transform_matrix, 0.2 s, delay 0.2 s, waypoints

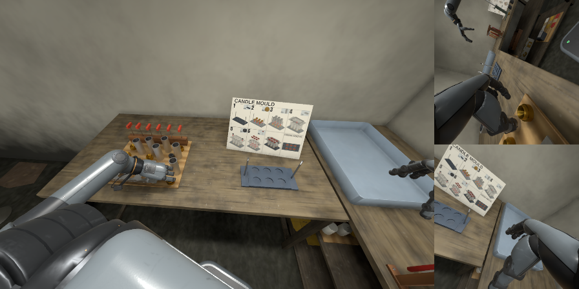R 514 -328 298, 0 -1 -100, 99 15 -1, 96, tips 17 -13 122, 29 106 123, 6 107 125, -18 107 121. L 352 409 73, 50 3 -87, -24 96 -11, 27, tips 17 -17 123, 26 -76 125, 6 -44 75, -13 -40 67. Base. Head 27 45. Camera 122 37 646, 63 32 -70, 46 -89 0
right matrix: -0.148 0.989 -0.004 0.514 0.989 0.148 -0.011 -0.328 -0.010 -0.006 -1.000 0.298; gripper: 0.096; thumb: 0.017 -0.013 0.122; index: 0.029 0.106 0.123; middle: 0.006 0.107 0.125; ring: -0.018 0.107 0.121
left matrix: -0.832 -0.241 0.500 0.352 -0.262 0.965 0.030 0.409 -0.490 -0.106 -0.865 0.073; gripper: 0.027; thumb: 0.017 -0.017 0.123; index: 0.026 -0.076 0.125; middle: 0.006 -0.044 0.075; ring: -0.013 -0.040 0.067
base: 0.000 0.000 0.000
head: 0.473 0.779

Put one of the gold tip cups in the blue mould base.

right matrix: -0.148 0.989 -0.005 0.514 0.989 0.148 -0.011 -0.329 -0.010 -0.006 -1.000 0.298; index: 0.029 0.106 0.124
left matrix: -0.835 -0.236 0.498 0.349 -0.254 0.967 0.032 0.412 -0.489 -0.100 -0.867 0.058; gripper: 0.026
base: 0.000 0.000 -0.001
